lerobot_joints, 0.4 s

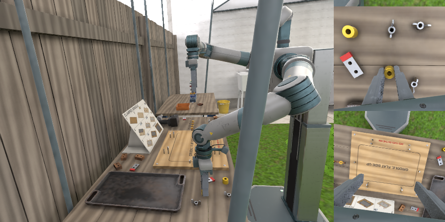R joints 105 2 -84 85 -75 98 -96, 555 105 1175, 0 0 -100, 0 100 0, 128. L joints 80 73 -110 96 83 -61 34, 508 546 801, 0 0 -100, -15 99 0, 24. Torso joints 751. Base. Camera 495 1292 1372, 19 -94 -27, -98 -17 -8
{"right_j1.pos": 105.3, "right_j2.pos": 2.4, "right_j3.pos": -84.2, "right_j4.pos": 84.5, "right_j5.pos": -75.4, "right_j6.pos": 97.7, "right_j7.pos": -96.2, "right_grip.pos": 100, "left_j1.pos": 80.0, "left_j2.pos": 72.5, "left_j3.pos": -109.7, "left_j4.pos": 95.6, "left_j5.pos": 83.2, "left_j6.pos": -60.9, "left_j7.pos": 34.0, "left_grip.pos": 19, "t1.pos": 751.2, "forward.pos": 0.0, "left.pos": 0.0, "turn_left.pos": 0.0}

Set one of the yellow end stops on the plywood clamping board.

{"right_j1.pos": 105.3, "right_j2.pos": 2.4, "right_j3.pos": -84.2, "right_j4.pos": 84.5, "right_j5.pos": -75.4, "right_j6.pos": 97.7, "right_j7.pos": -96.2, "right_grip.pos": 100, "left_j1.pos": 81.2, "left_j2.pos": 73.4, "left_j3.pos": -109.1, "left_j4.pos": 96.6, "left_j5.pos": 83.5, "left_j6.pos": -62.5, "left_j7.pos": 33.9, "left_grip.pos": 14, "t1.pos": 751.2, "forward.pos": 0.0, "left.pos": -0.1, "turn_left.pos": 0.0}
